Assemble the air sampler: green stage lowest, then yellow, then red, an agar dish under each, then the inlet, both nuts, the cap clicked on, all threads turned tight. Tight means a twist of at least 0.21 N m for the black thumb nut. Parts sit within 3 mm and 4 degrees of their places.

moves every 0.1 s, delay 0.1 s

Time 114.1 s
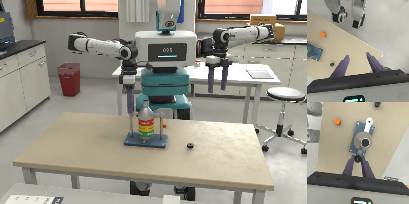C523 R475637553500600500490500401027e411569594 L577627590500600500587500550069e640564631

R500500500500554500500
R500500500500554500500
R500500500500555500500e502492502
R500500500500555500500
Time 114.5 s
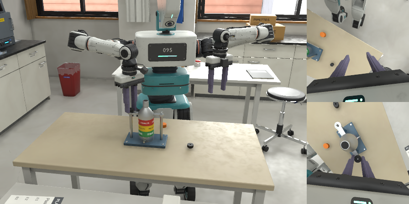C523 R475637553500600500420500440027e412567595 L577627590500600500587500550069e640563631

R500500500500555500500
R500500500500555500500
R500500500500555500500e503491502
R500500500500555500500
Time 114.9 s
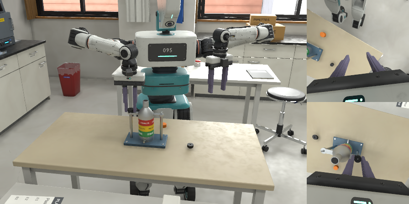C523 R474637553500600500402500518027e413564595 L577627590500600500587500550069e640563631

R500500500500554500500
R500500500500554500500
R501500500500555500500e504490502
R501500500500556500500
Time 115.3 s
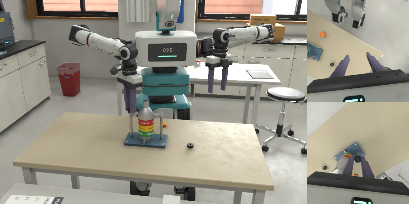C523 R474637553500600500445500584027e413560596 L577627590500600500587500550069e640564631

R500500500500554500500
R500500500500545500500
R500500500500534501500
R500500500500520500500
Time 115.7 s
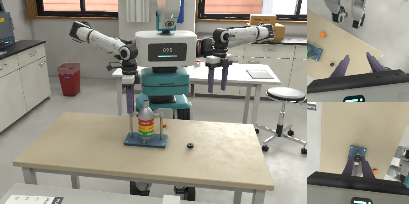C523 R475638554500600500513500599028e415557597 L577627590500600500587500550069e640563631

hold
hold
R499500500500501501515
hold
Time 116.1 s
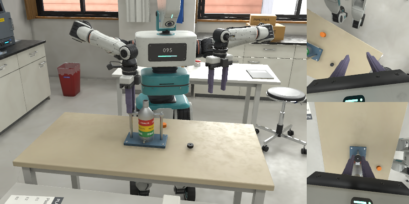C523 R475638553500600500524500597027e415556597 L577627590500600500587500550069e640563631

R499500500500500500500
hold
R500500500
hold
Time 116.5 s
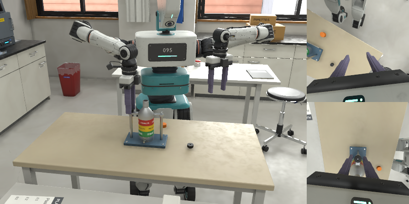C523 R474638553500600500525500597042e415556598 L577627590500600500587500550069e640563631

R501498500
R500487500500498500500
R501473500500496500500
R507460498500489500500e508485504
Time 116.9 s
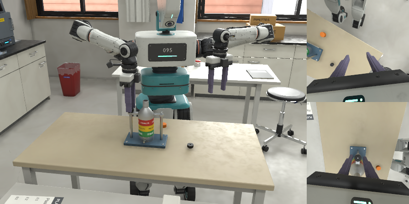C523 R475634553500600500523500597042e415555598 L577627590500600500587500550069e640563631

R513455496500482500500e515484501
R521463495500475500500
R526476494500470501500
R529488492500468501500
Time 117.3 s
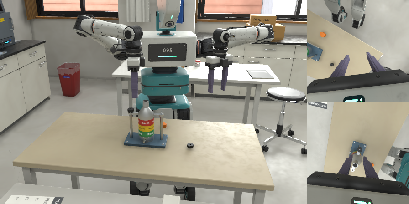C523 R481617552500600500493500600042e420550598 L577627590500600500587500550069e640564631

R530495492500467500500
R530501492500467500500
R530505492500467500506
R531508492500468500500
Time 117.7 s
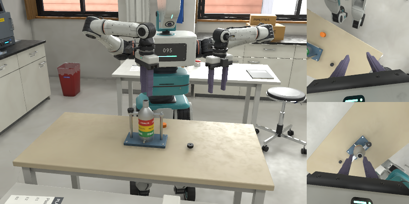C523 R494615548499600500446500584042e432551592 L577627590500600500587500550069e640564631

R530509492500468499500
R530511493500467499500
R529513493499467500500
R530514492499467500500
